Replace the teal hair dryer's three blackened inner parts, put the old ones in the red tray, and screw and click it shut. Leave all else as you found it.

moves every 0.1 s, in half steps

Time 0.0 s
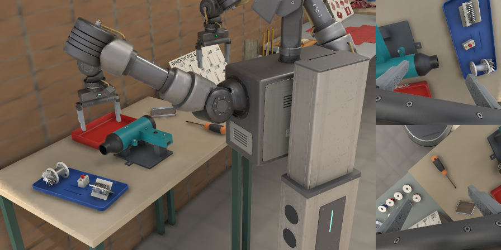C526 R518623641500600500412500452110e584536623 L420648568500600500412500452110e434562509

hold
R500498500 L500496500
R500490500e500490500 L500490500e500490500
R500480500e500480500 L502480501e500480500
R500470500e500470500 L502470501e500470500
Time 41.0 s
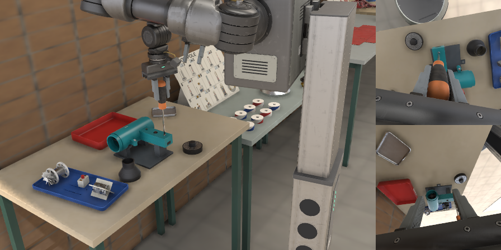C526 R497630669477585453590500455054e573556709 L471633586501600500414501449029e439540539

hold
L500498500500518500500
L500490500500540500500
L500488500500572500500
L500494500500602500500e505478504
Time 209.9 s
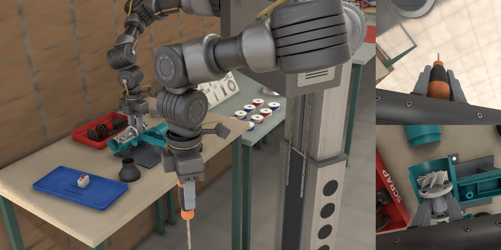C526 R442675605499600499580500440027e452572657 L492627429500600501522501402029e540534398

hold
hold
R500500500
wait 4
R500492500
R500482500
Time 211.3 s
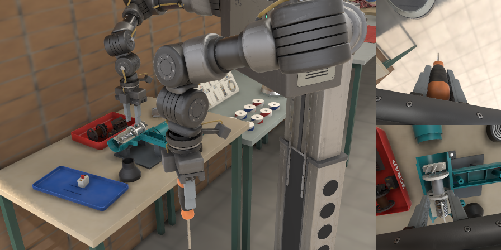C526 R441662603499600498584500446035e451566658 L493626429500600501522501402029e540534398

R461486441502446501500
R451504425502430501500
R443516412502420501500e449502406
R440522407502416501500
R440522405502414501500
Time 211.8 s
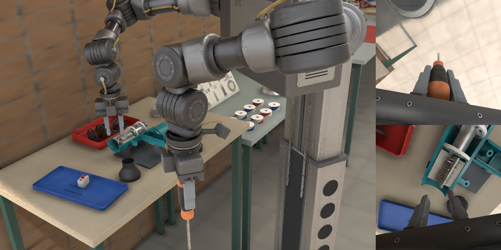C526 R426664580500600500599500516035e438566636 L492627428500600501522501402029e540534398

R442520408500416500500
R440520407499414502500
R440522407499414502500e482500386
R441522410499416502500e488498384
R445518417499424502500
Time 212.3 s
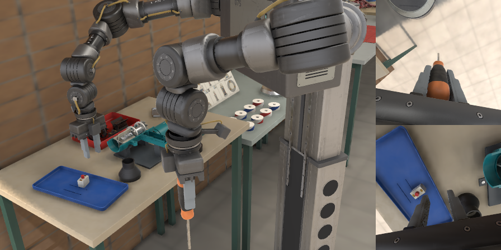C526 R410670556500600500558500581035e432568605 L492627429500600501522501402029e540534398

R454514430499434502500
R468510453499454502500
R481506472499472502500
R491504487500486500500
hold
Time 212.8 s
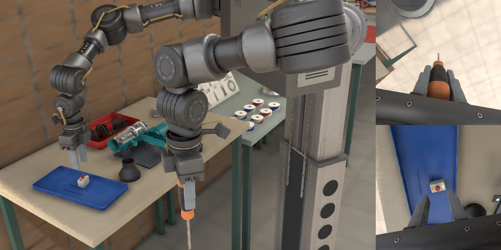C526 R403672546500600500530500595035e433569588 L492626429500600501522501402029e540534398

hold
hold
R500512500500500500514
R500526500
R501544498
R501552498
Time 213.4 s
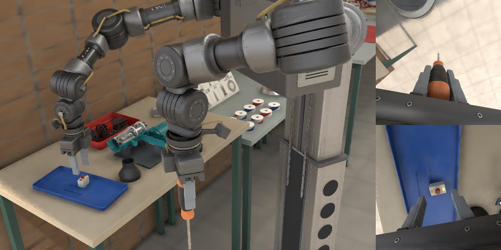C526 R403677546501600500530500595049e434573586 L492627428500600501522501402029e540534398

R502552499
R500540500499500502500
R500526500
R500514500
hold
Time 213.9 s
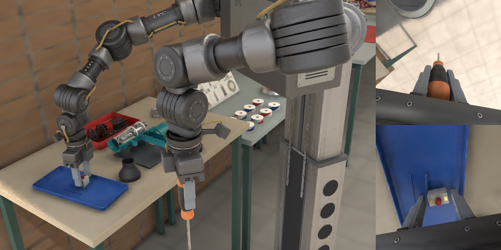C526 R403687545500600500530500595049e437581582 L492627428500600501522501402029e540534398

hold
hold
R499500502500500500495
hold
hold
R500500500500500500495
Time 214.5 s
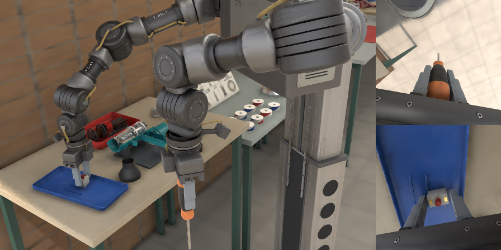C526 R403687545500600500530500595040e437581582 L492627428500600501522501402029e540534398

hold
R500498500500500500495
hold
R500500500500500500495
R502500501
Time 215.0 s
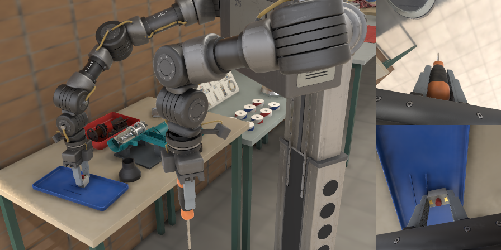C526 R403687545500600500530500595035e437581582 L492627428500600501522501402029e540534398

hold
hold
hold
R503492503500498500500
R508482507500494500500
R522472517500486500500
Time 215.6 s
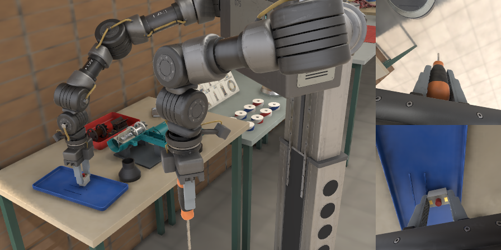C526 R404686546500600500528500596035e436579584 L492627428500600501522501402029e540534398

R537464530500478500500
R555458546500468500500e481444572
R568454558501458498500e486444583
R577454563501454498500e491450585
R581458564501452498500
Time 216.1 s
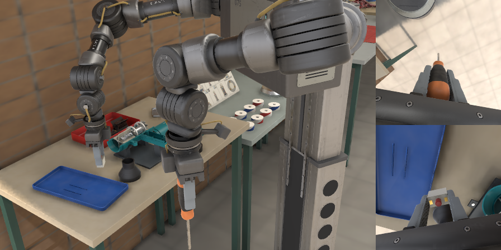C526 R419674558499600500497500600035e432566604 L492627429500600501522501402029e540534398

R583462566501452498500e504472585
R583466566501450498500e509484582
R584472569501448498500e512486572
R584478569501448498500
R586484569501448498500e519506577
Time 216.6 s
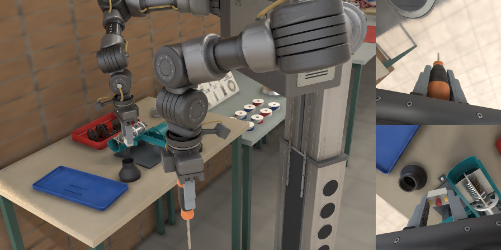C526 R441666576500600500452500588035e434560625 L492627429500600501522501402029e540534398

R586488567501450498500
R576492562500454500500
R564492552500462500500
R546494536501472498500
R529498521501482498500
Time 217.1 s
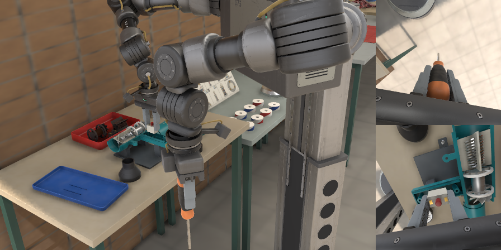C526 R460663591500600500422500563035e440563640 L492626429500600501522501402029e540534398

R514502510e510516515
R503506503e507518511
Re503510505
hold
hold
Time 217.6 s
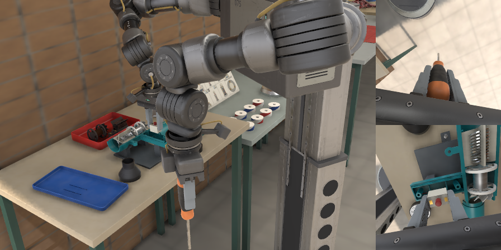C526 R462664592500600500420500560035e441565642 L492627429500600501522501402029e540534398

hold
R501510496485500500500
R499520496470500502500
R498524499472500502500
R498522506480500503500
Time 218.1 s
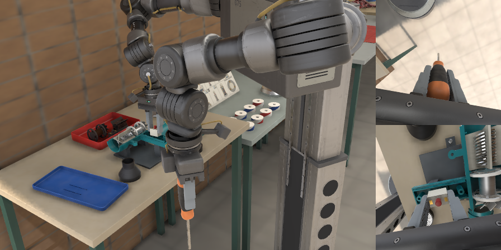C526 R462668592500599484420509559035e449568654 L492626429500600501522501402029e540534398

R499518504489500501500
R500512500
R500506500
R499504504
R501504504508500500500
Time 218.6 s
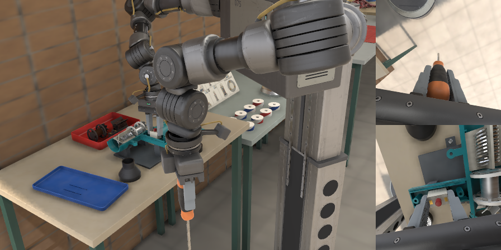C526 R461671592500598482420511559035e452570659 L492627428500600501522501402029e540534398

R502506501517500499500
R499510496525500499500
R500514494528500498500
R499510496519500499500
hold
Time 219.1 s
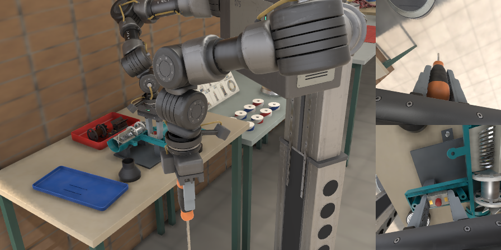C526 R461673592501600501420500560035e442572641 L492627428500600501522501402029e540534398

hold
R499500502498500501510
hold
hold
R501500498
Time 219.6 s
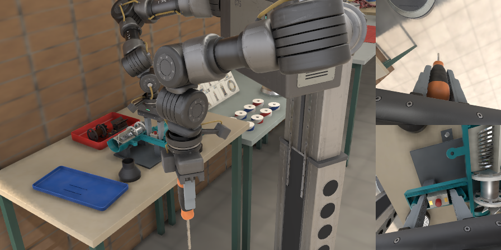C526 R461673592500600500420500560045e442572641 L492627428500600501522501402029e540534398

hold
hold
hold
hold
hold
R500490500
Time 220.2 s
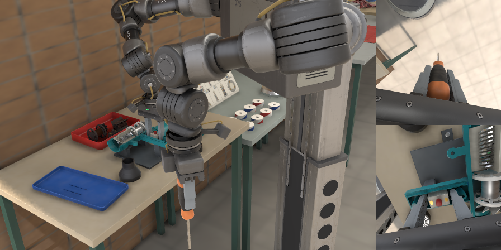C526 R461673592500600500420500560045e442572641 L492627428500600501522501402029e540534398

R499478502
R499466502
R502460501
R500464500
R501472498
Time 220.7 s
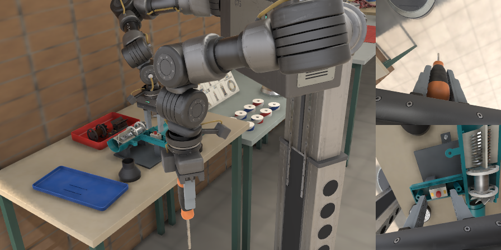C526 R461665592500600500420500560045e441567642 L492627429500600501522501402029e540534398

R500486500
hold
hold
hold
hold
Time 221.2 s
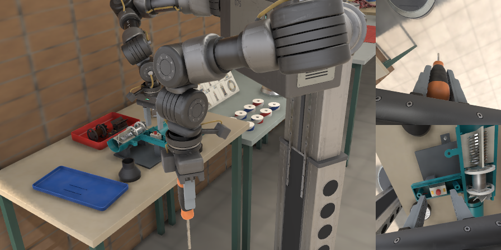C526 R461663592500600500420500560045e441566642 L492627429500600501522501402029e540534398

B500500495
B500500485
B500500473
L497498503 B500500463
R501500504 L496498505 B500500454
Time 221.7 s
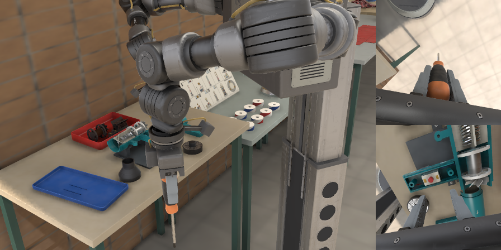C526 R466663601500600500426500567045e448566651 L482627436500600501513501401029e529534400

B500500445
R501500502 B500500439
B500500432
B500500427
L499498502 B500500423
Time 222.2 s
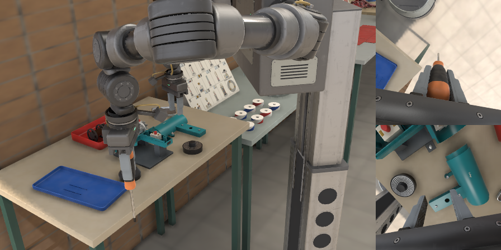C526 R482663625500600500445500583045e476566677 L456627461501600501488501401029e494534414

B500500421
B500500422
B500500422
B500500425
B500500429
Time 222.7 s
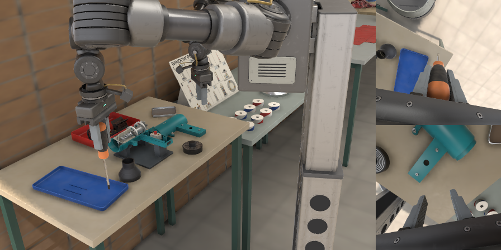C526 R506663645500600500469500595045e518566698 L437626494501600501462501407029e458534442

B500500433
B500500440
B500500449
B500500458
L501500496 B500500468
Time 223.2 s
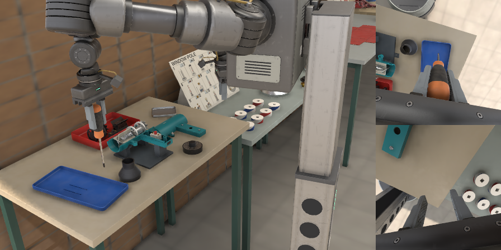C526 R529663657500600500491500600045e551566705 L428626525501600500442501418029e438534468

R499498498 B500500477
L501500496 B500500488
R496500499 L501500496
R498500499
hold
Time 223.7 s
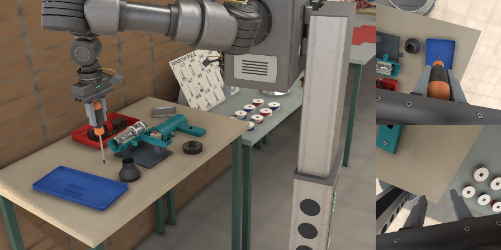C526 R532663658500600500494500600045e558566706 L428627529501600501440501420029e434534473

hold
hold
R492502498500504500505
R479506492500508500500
R460510486500516500500
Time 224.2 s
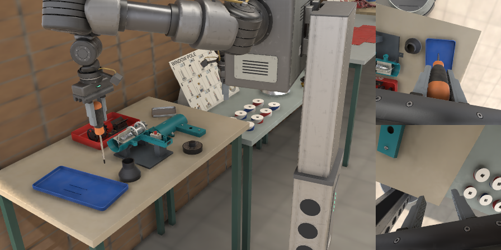C526 R529664657500600500498500600050e555566705 L428626529501600501440501420029e434534473

R445514482500524500500
R428520475500532500500
R415524471500536500500
R409524469500538500500
R409524469500538500500
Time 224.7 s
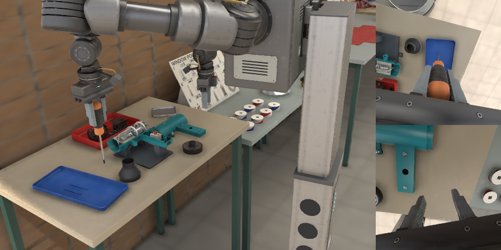C526 R508670650501600500530500595050e537571697 L428627529501600501440501420029e434534473

R409524469500538500500
R413522470499538502500
R424520475501532502500e446512457
R437516479502526501500
R456510485500518500500
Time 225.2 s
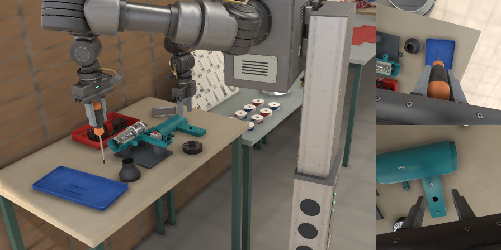C526 R487675643501600500557499582050e521575685 L427627529501600501440501420029e434534473

R474506490499512502500
R488504497499506502500
hold
hold
hold
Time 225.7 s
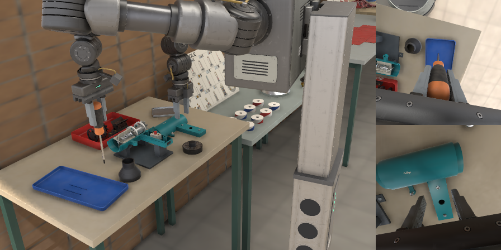C526 R485676642500600500560500580050e519576683 L428627529501600501440501420029e434534473

R500512500500500500512
R500524500
R500542500
R498554501
R500552500
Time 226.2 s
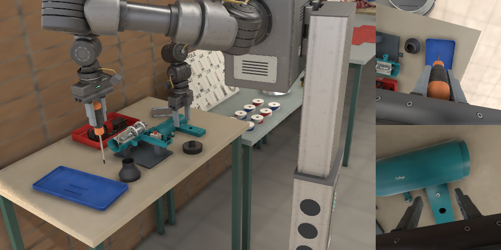C526 R485686642500600500560500580062e519582681 L428627529501600501440501420029e434534473

R500538500
R500524500
R500514500
hold
hold
hold
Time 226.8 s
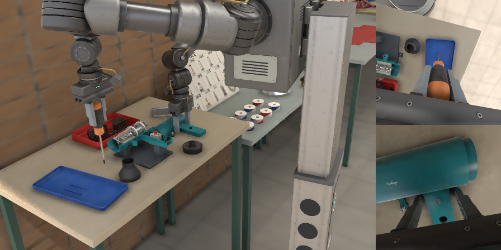C526 R485691642500600500560500580062e519586679 L428627529501600501440501420029e434534473

R500500500500500500460
R500500500500500500460
R501500498500500500460
R502500501500500500460
R502500501500500500490
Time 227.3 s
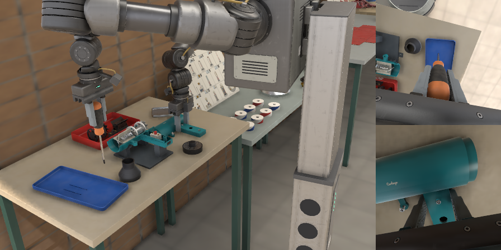C526 R485691642500600500560500580043e519586679 L428627529501600501440501420029e434534473

R500500500500500500490
R500500500500500500490
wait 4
R500492500
R501482498
R497468495
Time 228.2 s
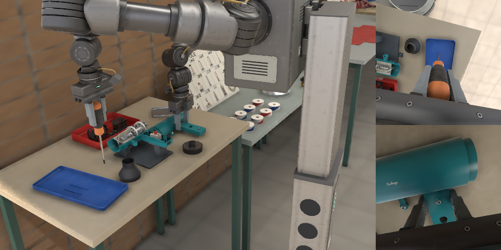C526 R485688642500600500560500580043e519585680 L428627529501600501440501420029e434534473

R494452492
R489436486
R485426479e478448498
R481422472
R477426466
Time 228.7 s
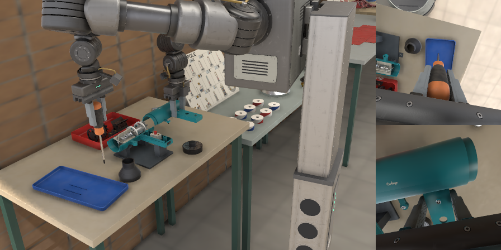C526 R481670637500600500560500580043e515574680 L428627529501600501440501420029e434534473

R469436457
R463452447
R457470439
R451482431e448480435
R449490426e446478423
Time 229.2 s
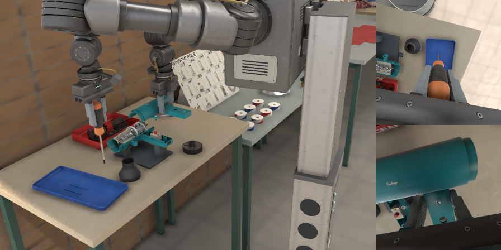C526 R470661621500600500560500580043e503567668 L428627529501600501440501420029e434534473

R447494426e449486418
R449496426e460496424
R452496429e464500423
R457496435
R463498447
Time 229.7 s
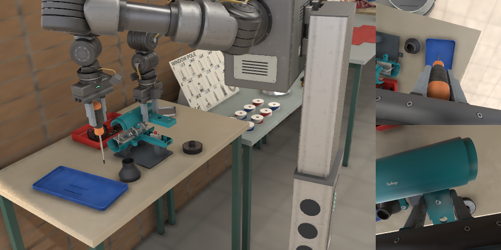C526 R456660602501600500560500580043e492565646 L428627529501600501440501420029e434534473

R475498463
R485498479
R492502491
R499504498
hold
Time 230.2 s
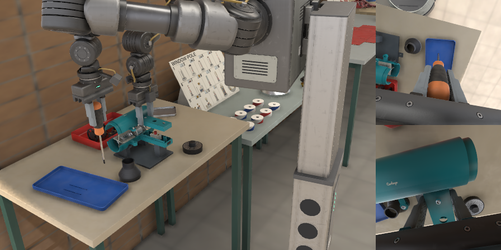C526 R453660598500600500560500580043e490566639 L428627529501600501440501420029e434534473

hold
R500500500
hold
hold
R499508502
R499520502498500501500
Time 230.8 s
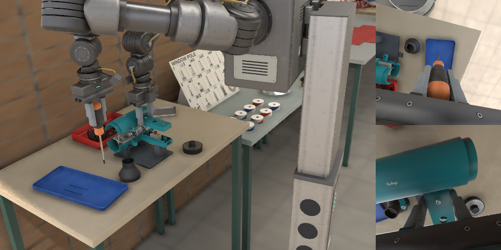C526 R453661598500600500560500580043e490567639 L428627529501600501440501420029e434534473

R500530500495500503500
R499534502
R501528502
R500516500
R501508498
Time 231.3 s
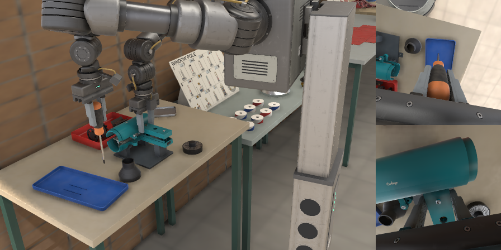C526 R453669599499600497560503580043e491572640 L427627529501600501440501420029e434534473

hold
hold
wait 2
R502500501
R502502501
R500502500
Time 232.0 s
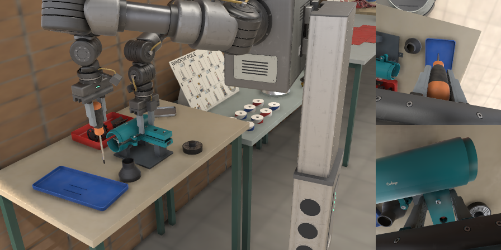C526 R453669599499600497560503580043e491573640 L428627529501600501440501420029e434534473

R500502500
R500504500
hold
hold
hold
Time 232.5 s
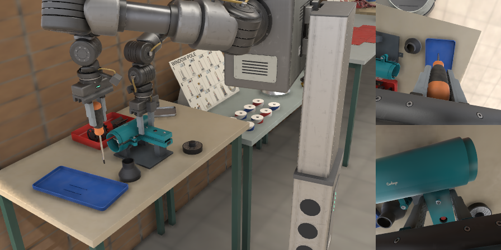C526 R453670598499600497560503580043e491573639 L428627529501600501440501420029e434534473

R500500500502500501500
R500502500502500499500
R502502499503500497500
hold
R500500500
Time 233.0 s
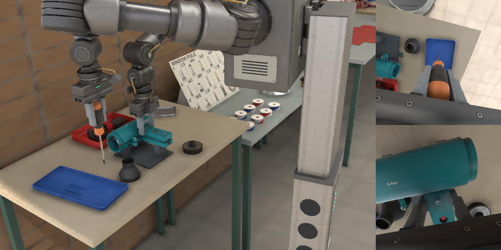C526 R453671598501600499560500580043e491573637 L427627529501600501440501420029e434534473

hold
hold
R500496500499500502500
R500492500
R500490500497500503500
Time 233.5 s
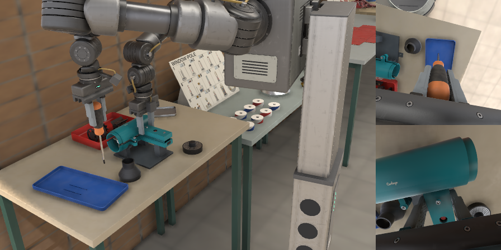C526 R453670598500600499560501580043e491573638 L428627529501600501440501420029e434534473

R500492500
R502494501498500501500
hold
hold
hold
R500500500
